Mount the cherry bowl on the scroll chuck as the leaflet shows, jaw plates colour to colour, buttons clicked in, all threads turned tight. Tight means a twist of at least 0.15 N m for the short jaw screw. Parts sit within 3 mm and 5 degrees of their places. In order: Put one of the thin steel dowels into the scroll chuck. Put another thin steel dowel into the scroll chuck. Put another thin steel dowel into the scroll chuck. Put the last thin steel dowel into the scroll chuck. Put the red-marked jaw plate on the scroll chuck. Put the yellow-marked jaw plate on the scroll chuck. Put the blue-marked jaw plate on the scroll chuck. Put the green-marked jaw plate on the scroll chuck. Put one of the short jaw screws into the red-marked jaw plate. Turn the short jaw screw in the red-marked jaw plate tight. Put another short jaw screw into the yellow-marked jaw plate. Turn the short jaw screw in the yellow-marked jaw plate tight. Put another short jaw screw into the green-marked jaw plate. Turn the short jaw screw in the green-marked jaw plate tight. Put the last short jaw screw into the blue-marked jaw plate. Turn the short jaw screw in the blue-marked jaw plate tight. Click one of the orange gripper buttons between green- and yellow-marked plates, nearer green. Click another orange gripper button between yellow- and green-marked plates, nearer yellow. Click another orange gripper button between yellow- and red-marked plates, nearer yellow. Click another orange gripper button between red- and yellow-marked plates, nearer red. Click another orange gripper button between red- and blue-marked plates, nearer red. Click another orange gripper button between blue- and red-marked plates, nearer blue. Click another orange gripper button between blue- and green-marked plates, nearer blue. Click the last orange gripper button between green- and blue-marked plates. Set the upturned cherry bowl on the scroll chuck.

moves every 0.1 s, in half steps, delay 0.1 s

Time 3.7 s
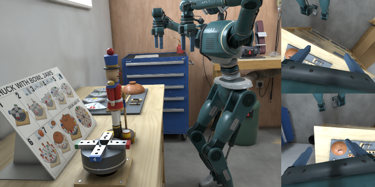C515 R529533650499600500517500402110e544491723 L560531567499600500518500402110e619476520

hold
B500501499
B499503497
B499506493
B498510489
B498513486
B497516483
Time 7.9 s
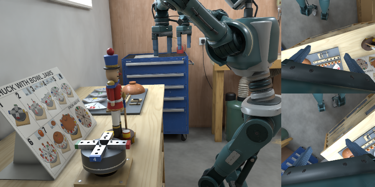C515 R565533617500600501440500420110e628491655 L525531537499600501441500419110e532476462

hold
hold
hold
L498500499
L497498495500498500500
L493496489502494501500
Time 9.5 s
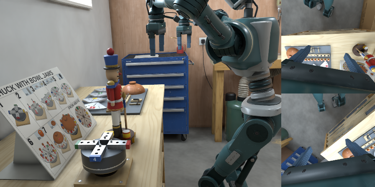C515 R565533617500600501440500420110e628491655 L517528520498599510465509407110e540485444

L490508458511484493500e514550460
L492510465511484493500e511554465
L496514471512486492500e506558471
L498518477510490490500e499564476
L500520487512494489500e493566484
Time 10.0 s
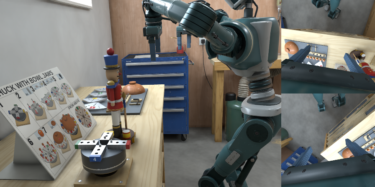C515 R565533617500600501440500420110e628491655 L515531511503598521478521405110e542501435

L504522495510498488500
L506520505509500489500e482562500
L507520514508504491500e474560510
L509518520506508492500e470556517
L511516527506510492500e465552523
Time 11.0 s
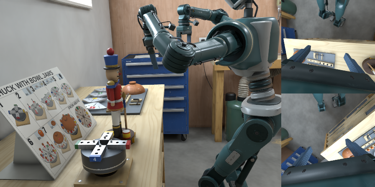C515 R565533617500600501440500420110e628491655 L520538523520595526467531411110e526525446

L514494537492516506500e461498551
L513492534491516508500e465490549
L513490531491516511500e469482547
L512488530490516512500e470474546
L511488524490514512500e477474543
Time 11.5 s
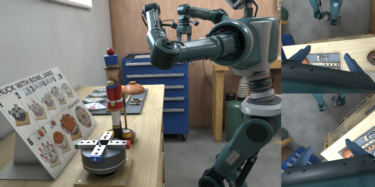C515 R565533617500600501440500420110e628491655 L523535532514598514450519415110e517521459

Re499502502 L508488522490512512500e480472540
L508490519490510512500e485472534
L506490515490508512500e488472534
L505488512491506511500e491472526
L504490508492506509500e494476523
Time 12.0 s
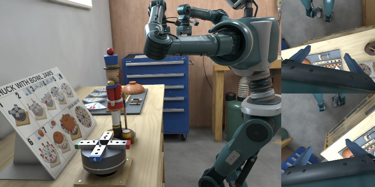C515 R565533617500600501440500420110e628491655 L525533536505600505443507418110e514514468

L502492507494504508500e496480517
L501494506495504506500e497484516
L502496504496502505500
hold
hold
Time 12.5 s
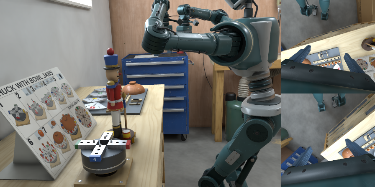C515 R565533617500600501440500420110e628491655 L526531537500600501441500419110e513511471

hold
L489510507500502500460e503492497
L475522515500504500460e503490497
L457540527500506500460e503488497
L445554535500508500460e500490503
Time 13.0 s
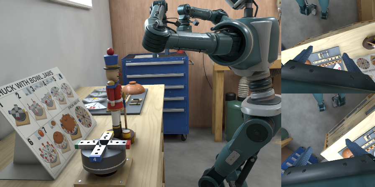C515 R565533617500600501440500420110e628491655 L519537541500600500438500421084e513509471

L436562541500510500460e495502516
L430566544502510501460e490516525
L429568545502510501460e487524531
L428568544500512500460e487526538
L429568545500512500467e487524544
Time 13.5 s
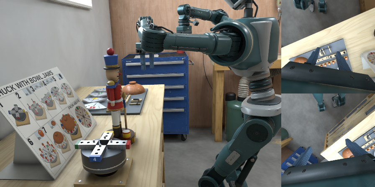C515 R565533617500600501440500420110e628491655 L501554552500600500431500428039e511513478

L429570545502510501500e489524545
L429568545502510501500
L430568544500510500500
L431568547500512500500
L432566545502512501500
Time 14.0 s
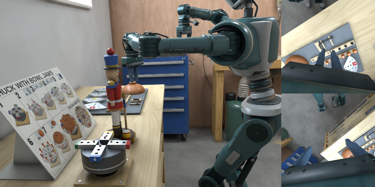C515 R565533617500600501440500420110e628491655 L483572564500600500424500435020e508519492

L439562540502510501500
L449558534502506501500
L468550523502504501500
L484540513
L495526503
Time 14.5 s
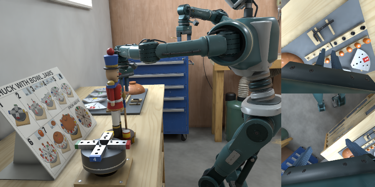C515 R565533617500600501440500420110e628491655 L473584570500600500422500438020e509526503

L499514502
L500508500
hold
L500500500
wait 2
L500514503
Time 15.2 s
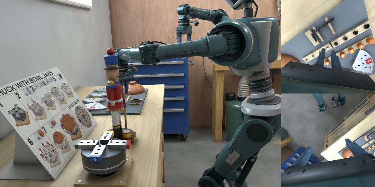C515 R565533617500600501440500420110e628491655 L473586570500600500422500438020e509527503

L502528504
L503536503
L502532501
L500524500
L500514500
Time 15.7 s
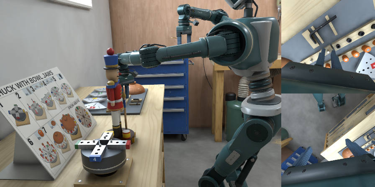C515 R565533617500600501440500420110e628491655 L473593570500600501422500438020e509530504

hold
hold
L500500500500500500480
hold
hold
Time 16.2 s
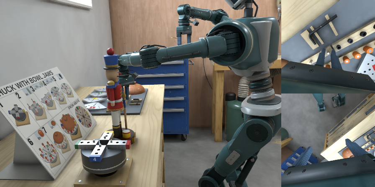C515 R565533617500600501440500420110e628491655 L474594570500600500422500438010e509531504

hold
hold
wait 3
L500484500
L500466500
L501452498
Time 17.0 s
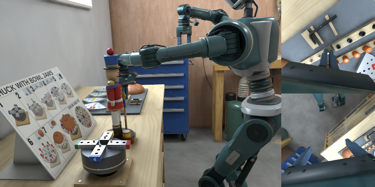C515 R565533617500600501440500420110e628491655 L473591570500600500422500438006e509529504

L504452493
L510462475498502499500
L518474456498504499500
L529482430500504500500e500488415
L537484411500506500500e504486400
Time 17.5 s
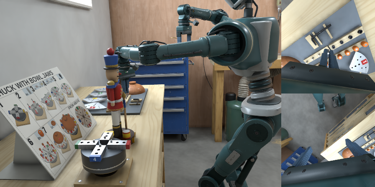C515 R565533617500600501440500420110e628491655 L478582559499600500420499440006e508525493

L543484401500506500500e514490388
L544484396498506499500e522488391
L544484396498506499500
L544482396500506497500
L545482395500506497500
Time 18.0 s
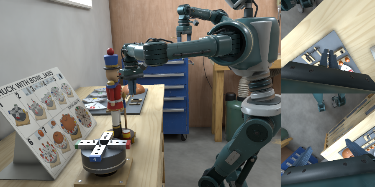C515 R565533617500600501440500420110e628491655 L488578535499600500417499444006e515523464

L544484396498506499500
L544484396498506499500
L544484396498506499500
L544484396498506499500
L544484399500506500500
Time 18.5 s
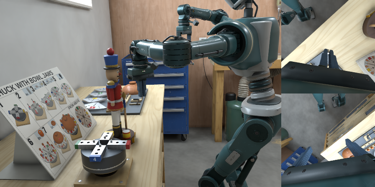C515 R565533617500600501440500420110e628491655 L500573508499600500414499449006e532521440

L544482399501506498500
L542482398500508500500
L544482396498506499500e605500441
L545484397498506499500e607506451
L544484399498506499500e611508459
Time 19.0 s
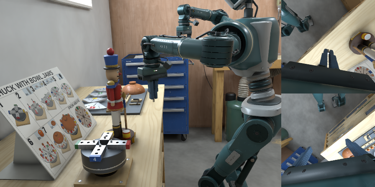C515 R565533617500600501440500420110e628492655 L512569481499600500411499454006e559520423

L542484398500506500500
L541484396498506499500
L538482397498506499500
L520486397498502499500e577506498
L494490400500498500500e547508500
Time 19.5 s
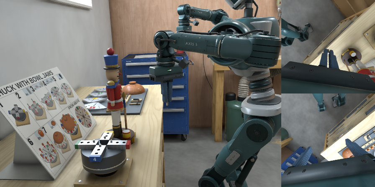C515 R565533617500600501440500420110e628491655 L521565455500600500409500458006e586521418

L461494406500494500500e506502499
L438496411500490500500e472494500
L425500415498488499500e453494500
L423502417497486500500e443496503
L421500417499486502500
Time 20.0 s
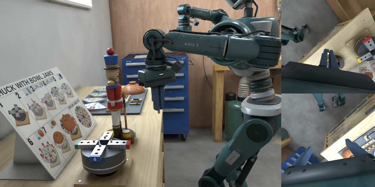C515 R565533617500600501440500420110e628491655 L507564431501600500413501450006e580520419

L421500417499486502500
L421502417499486502500
L424504422497488503500
L434506433499490502500
L446510446497490500500
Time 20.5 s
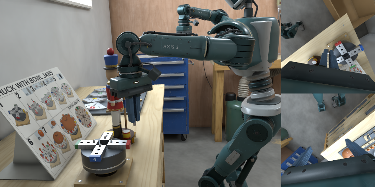C515 R565533617500600501440500420110e628491655 L489565410500600501420501441006e562518422

L464520465
L480528484
L491524495
L496516502
L499508502
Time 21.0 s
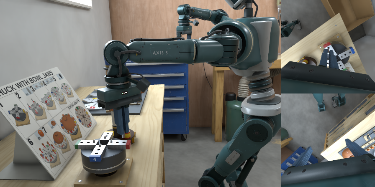C515 R565533617500600501440500420110e628491655 L484570406500600500421500439006e556519424

hold
hold
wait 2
L500504500
L500508497
L501508496
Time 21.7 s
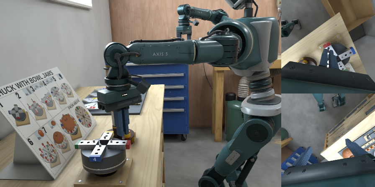C515 R565533617500600501440500420110e628491655 L484571405500600500421500438006e556519424

L500508497
L501508498
L500510500
L500512500
L500514500
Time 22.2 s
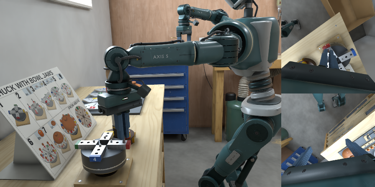C515 R565533617500600501440500420110e628491655 L484574405500600500421500438006e556519424

L500512500
L500510500
L500506500
hold
hold
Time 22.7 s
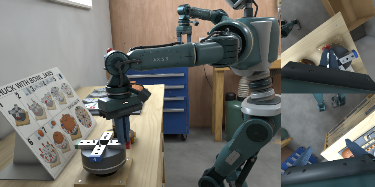C515 R565533617500600501440500420110e628491655 L484576405500600500421500438006e556519424

L500500500500500500510
hold
hold
hold
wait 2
L500482500
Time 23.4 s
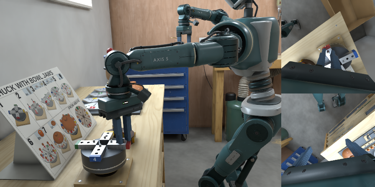C515 R565533617500600501440500420110e628491655 L484576405500600500421500438016e556519424

L502466504500500500504
L514466517500502500500e518506491
L529476531500504500500e534506487
L549486553500508500500
L565492572500512500500
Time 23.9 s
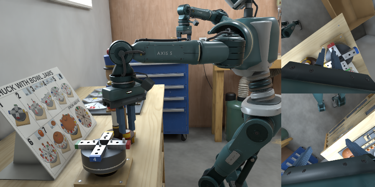C515 R565533617500600501440500420110e628491655 L489569411500600499419499441020e564519422

L575496585500514500500
L578498587501514498500
L579500590501514498500e567508490
L579500590503514500500
L579502590503514500500
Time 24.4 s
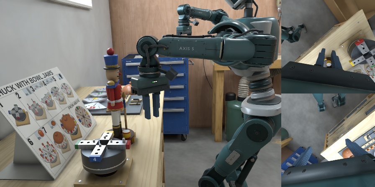C515 R565533617500600501440500420110e628491655 L509568434499600499413499451020e583520418

L576502590501514498500
L559504595501510498500e518504500
L536506602501506498500e487506500
L502510608e440502500
L477512610501498498500e405498505
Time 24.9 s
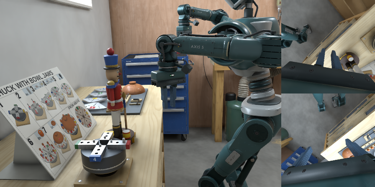C515 R565533617500600501440500420110e628491655 L521569459499600499409499458020e584520418

L461514610501494498500e386498513
L459514611503494500500e379498525
L459514611502494501500e377500536
L457514609502494501500
L457514609500494500500
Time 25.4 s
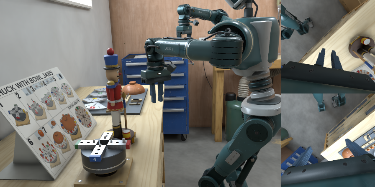C515 R565533617500600501440500420110e628491655 L510573488499600500411499454020e553520426

L457514609500492500500
L458514608502492501500
L458512608502494501500
L458512608502494501500
L458514608502494501500
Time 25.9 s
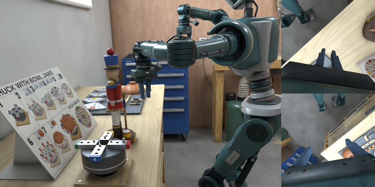C515 R565533617500600501440500420110e628491655 L499576516499600500415499448020e526521446

L458514608502494501500
L458512608500494500500e442502600
L457512609500494500500
L457512609500494503500
L458514608500494503500
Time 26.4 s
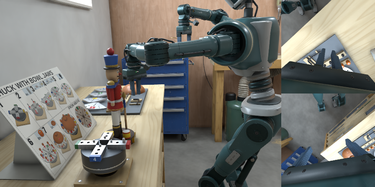C515 R565533617500600501440500420110e628491655 L488580544499600500418499443020e512523473

L457514607502494501500
L457514607502494501500
L459514604502494501500e494500614
L464512595e502498608
L468512577500496503500
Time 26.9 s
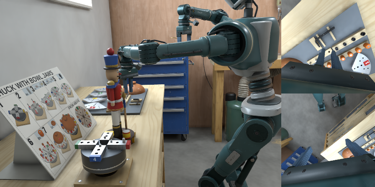C515 R565533617500600501440500420110e628492655 L478583572499600500421500439020e508525503

L478520549
L487528525
L492526509
L496518502
hold
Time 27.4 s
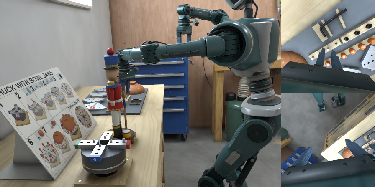C515 R565533617500600501440500420110e628492655 L474589579498600500421499438020e510528513

hold
hold
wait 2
L502510501
L502518501
L502522501
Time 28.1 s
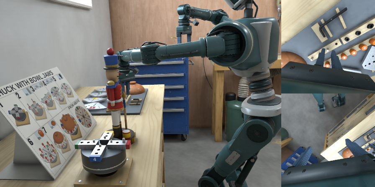C515 R565533617500600501440500420110e628492655 L474591579498600500421499438020e510529513

L500520500
L500516500
L500510500
hold
hold
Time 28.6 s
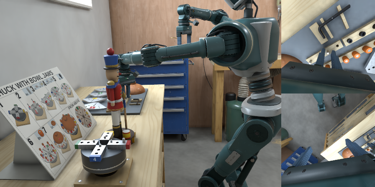C515 R565533617500600501440500420110e628492655 L474594579498600500422499438020e511530513

L502500501500500500480
hold
L500500500
hold
hold
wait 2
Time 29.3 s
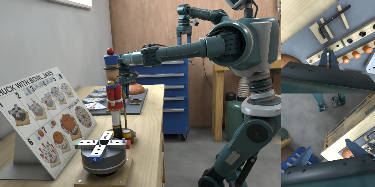C515 R565533617500600501440500420110e628492655 L475594579498600500421499438007e511530513

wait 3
L500484500
L500466500
L501452498
L504452493
L509462474
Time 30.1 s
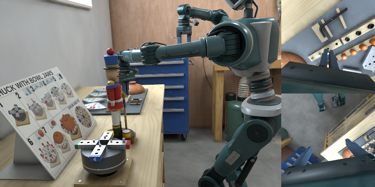C515 R565533617500600501440500420110e628492655 L475587579498600500422499438006e510527512

L514476452
L521484424e491488410
L526486408e495486395
L530488398500498497500
L533488393
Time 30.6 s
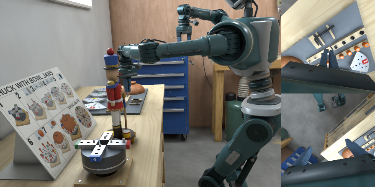C515 R565533617500600501440500420110e628491655 L480581562498600500422498438006e508524489

L532486392
L533486390
L533486390
L533486390
L532486392
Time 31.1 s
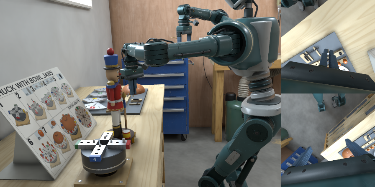C515 R565533617500600501440500420110e628491655 L488577534499600500422499437006e517523461

L532488392
L532488392
L532486392
L532486394
L532486394
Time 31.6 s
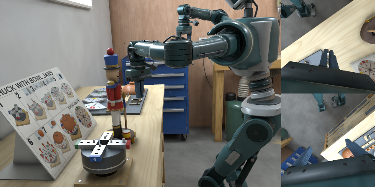C515 R565533617500600501440500420110e628491655 L498574503499600500422499437006e535520437

L532486392e593496431
L532486392e596500439
L531486393500498500500e599502449
L531486393e599502457
L532486392e598504466
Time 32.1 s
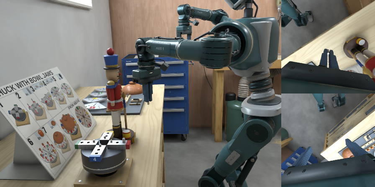C515 R565533617500600501440500420110e628491655 L505570478499600500422499437006e561520423

L532486392
L531486393
L532486392
L529486395e575502494
L523486400e558506498
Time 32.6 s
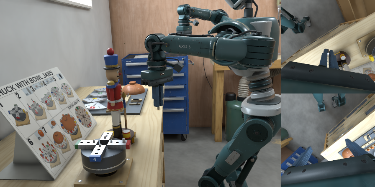C515 R565533617500600501440500420110e628491655 L514567447499600500423499437006e584520418

L500490415e524502499
L475492430500500497500e490496500
L438496449e448494501
L408500464e418494505
L393502472499502502500e403498511
